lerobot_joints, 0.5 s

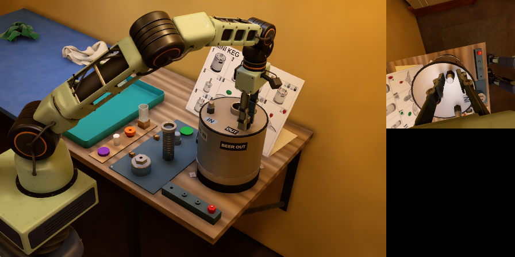R joints 55 46 48 76 -34 72 -100, 549 -265 1048, 1 0 -100, -100 -7 -1, 36. Torso joints 400. Base. Camera -428 -765 1813, 65 46 -60, 60 -79 5
{"j1.pos": 54.8, "j2.pos": 46.0, "j3.pos": 47.5, "j4.pos": 76.2, "j5.pos": -33.8, "j6.pos": 71.9, "j7.pos": -99.7, "grip.pos": 26, "t1.pos": 399.6, "forward.pos": 0.0, "left.pos": 0.0, "turn_left.pos": 0.0}

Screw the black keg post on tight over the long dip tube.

{"j1.pos": 56.6, "j2.pos": 47.7, "j3.pos": 51.2, "j4.pos": 76.0, "j5.pos": -36.3, "j6.pos": 73.1, "j7.pos": -120.8, "grip.pos": 6, "t1.pos": 399.5, "forward.pos": 0.0, "left.pos": -0.1, "turn_left.pos": 0.0}
